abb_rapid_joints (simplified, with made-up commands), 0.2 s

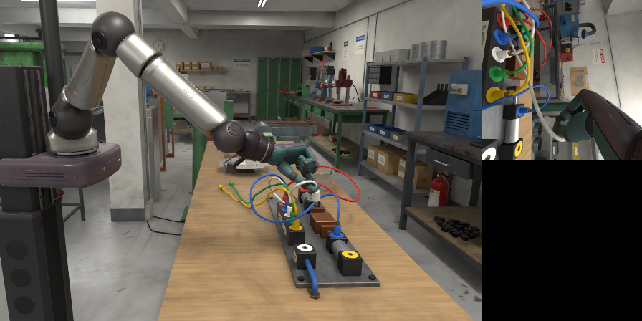R joints 41 53 25 83 -77 -25 -10, 740 -192 192, 68 -32 -66, 60 76 24, 0, tips 15 35 126, 16 53 126, 6 45 65, -10 42 58, -22 41 53. Torso joints 770. Base. Camera 604 -1061 450, -4 97 -22, 100 5 1
MoveAbsJ [41.1,52.8,25.1,82.9,-76.6,-24.7,-10.5], v10, fine, tool0;
g_MoveTo 0.0;
Set_thumb [15.2,34.8,125.8];
Set_index [16.4,52.8,125.9];
Set_middle [6.4,44.8,64.8];
Set_ring [-10.2,42.1,57.9];
Set_little [-21.5,41.2,52.5];
Set_torso [770.3];
Set_base [0.0,0.0,0.0];

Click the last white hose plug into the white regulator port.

MoveAbsJ [43.1,55.9,21.8,83.3,-74.9,-27.2,-24.3], v300, fine, tool0;
g_MoveTo 0.5;
Set_thumb [15.3,46.4,122.6];
Set_index [17.3,44.5,123.1];
Set_middle [6.4,43.8,66.8];
Set_ring [-10.3,42.4,58.8];
Set_little [-21.5,41.1,53.5];
Set_base [0.0,0.1,0.0];
